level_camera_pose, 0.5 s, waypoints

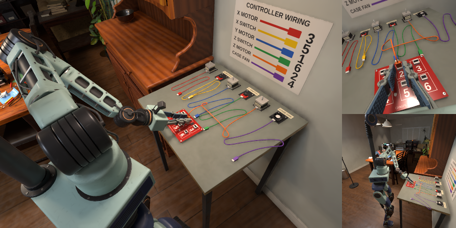R -21 648 566, 74 55 38, 45 1 -89, 21. Base. Camera 1507, -9 73 68, 99 12 0
R495662391574555538545501411021 B500500500

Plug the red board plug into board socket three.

R492655393563570532551493414021
